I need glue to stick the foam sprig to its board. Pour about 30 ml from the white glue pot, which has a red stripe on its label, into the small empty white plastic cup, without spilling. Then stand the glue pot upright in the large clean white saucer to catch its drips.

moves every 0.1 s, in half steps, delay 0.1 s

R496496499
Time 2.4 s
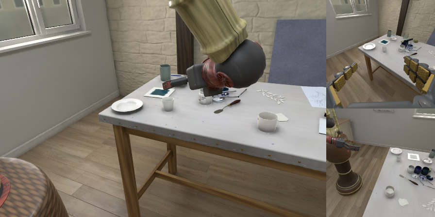C526 R514558411477541588596496527132e462450338

R505500503500502500500
R518506511498504500500
R539516523496508501500
R564526537494512501500
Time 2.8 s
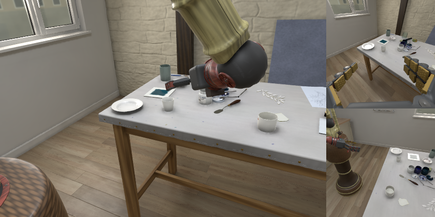C526 R517559413479542588597497525132e464451338

R578536544490518502500
R585538549488524502500
R585536549488528502500
R584536547486530501500
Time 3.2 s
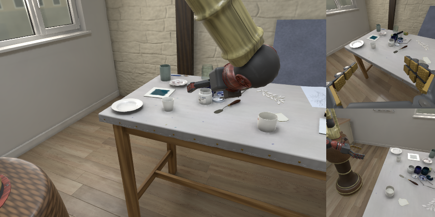C526 R538568424491549587600501509132e472459346

R586536547484532501500
R587536549484532503500
R589538548484534503500
R588540546484534501500
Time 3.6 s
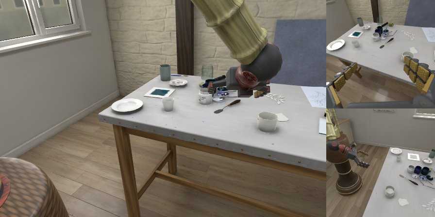C526 R557578435508559580599504487132e478466354

R584542547484534501500
R582544547484534501500
R580546548484532501500
R578550548484532501500
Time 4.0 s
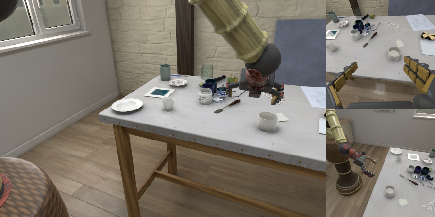C526 R573587445522567571594504467132e482473361

R576556547486530501500
R569560544488526500500
R557560540492522500500
R541556531494518499500
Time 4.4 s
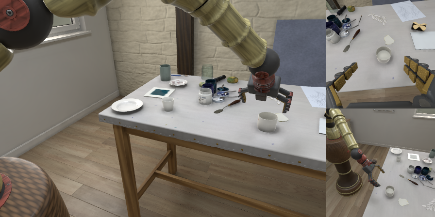C526 R590600455532575558586502449132e488488372

R523544522496512499500
R510528512497508496500
R503514504
hold
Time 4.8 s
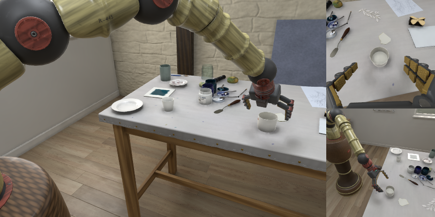C526 R595610460537576553582500442132e491500379

hold
R496496499500500500500
hold
R496498501500500500474
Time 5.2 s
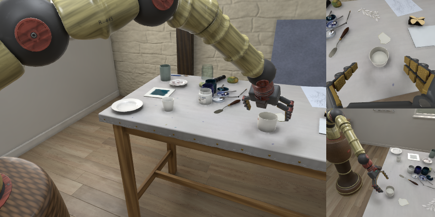C526 R595610460537576553582500442132e491501379

R499504506
R503514514
R508530523
R514540530
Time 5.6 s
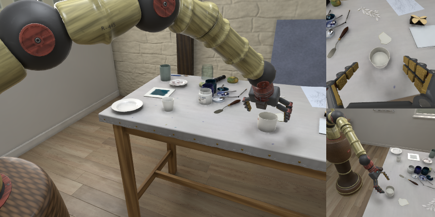C526 R596613462537577552582500442125e492504380

R516544532
R517538527
R512532520
R507522515
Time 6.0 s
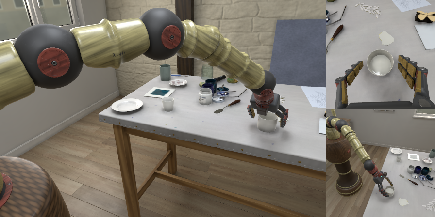C526 R601623469537577552582500442106e494520384

R502512510
R499506504
hold
R496498499
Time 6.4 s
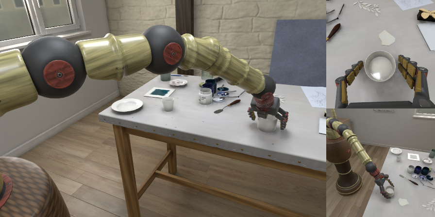C526 R602627471537577552582500442106e495529385

hold
hold
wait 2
R493492495
R491490494
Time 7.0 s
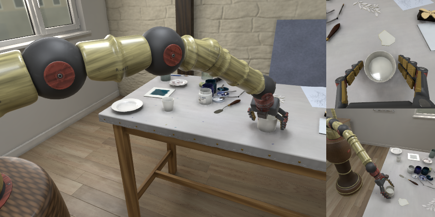C526 R602627472537577552582500442106e495529385

R489490494
hold
hold
hold
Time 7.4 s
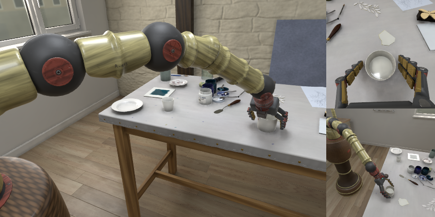C526 R602626471537577552581500442106e495527385

hold
R495494497500500500462
hold
R493494497
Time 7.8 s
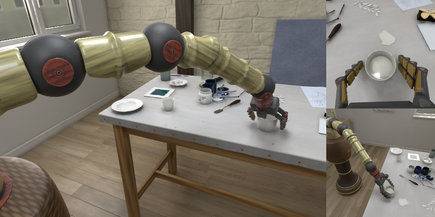C526 R602626471537577552581500442106e495527385

hold
hold
hold
hold
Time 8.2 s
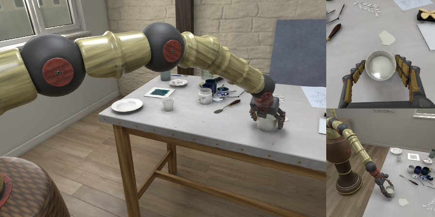C526 R602626471537577552581500442080e495527385

hold
hold
hold
R493486497
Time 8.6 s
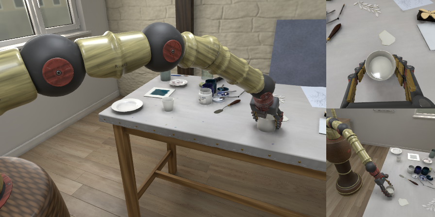C526 R602626471537577552581500442073e495527385

R490472500500498500500
R481446506500492500500
R468422512500486500500
R453408519500478500500
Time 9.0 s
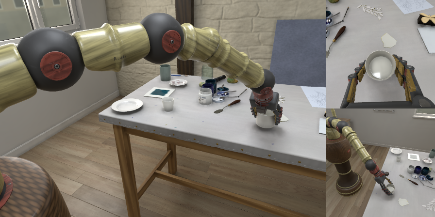C526 R599617473535577554584500446073e493518385

R438412528500472500500
R424430537500468500500
R413450543500466500500
R407468548500464502500
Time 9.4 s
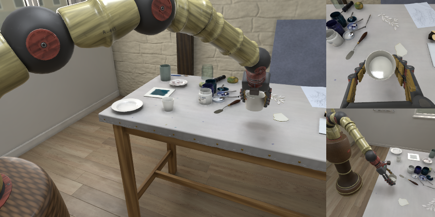C526 R584603480523576561594499466073e489503386

R405482549500462502500
R409492546498462500500
R411494544496462501500
R416496541493462497500
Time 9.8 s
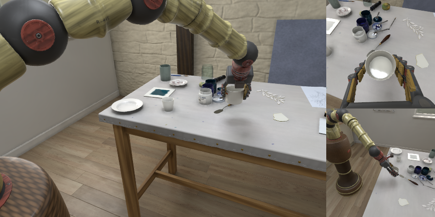C526 R567601490507577563599499490073e486501389

R422498537489464494500
R425496535484468493500
R429494534482470489500
R431494532481472487500
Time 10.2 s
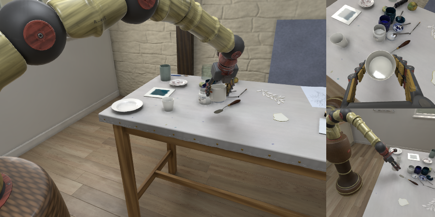C526 R551601498496583556599495515073e481501395

R433494531481472485500
R435494531481472483500
R435494533482474481500
R433494533482474481500
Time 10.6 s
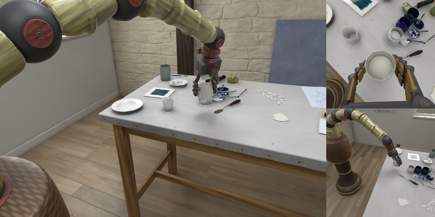C526 R536601506496591541591486539073e471499405

R431494534482474479500
R428498536484476479500
R422500539486476478500
R424502539488478480500
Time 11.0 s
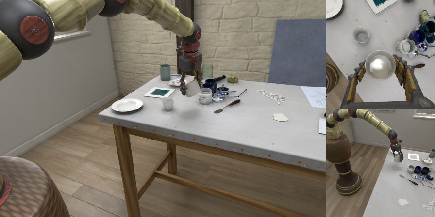C526 R523601513503595530581480555073e463497411

R430502538490482481500
R444504527493488487500
R464504515
R483502505500500498500
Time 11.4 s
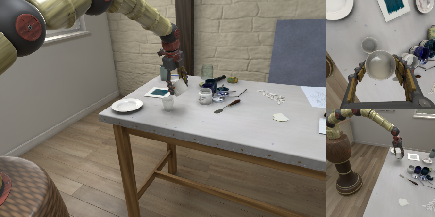C526 R508603521512596525571474566073e452496418

R494500499500500500500
hold
hold
hold
